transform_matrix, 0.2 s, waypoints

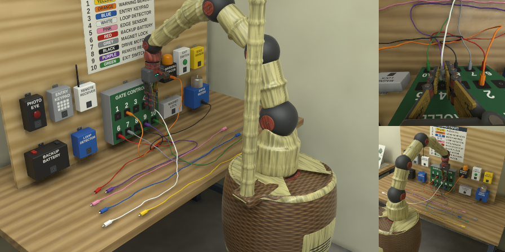R 691 71 939, 6 1 -100, -21 98 0, 12. Base. Camera -887 1087 1733, 71 -55 -43, -61 -79 0
matrix: -0.976 -0.210 0.065 0.691 -0.209 0.978 0.014 0.071 -0.066 0.001 -0.998 0.939; gripper: 0.012
base: 0.000 0.000 0.000

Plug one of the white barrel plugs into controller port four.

matrix: -0.976 -0.210 0.064 0.704 -0.209 0.978 0.014 0.074 -0.065 0.001 -0.998 0.939; gripper: 0.000
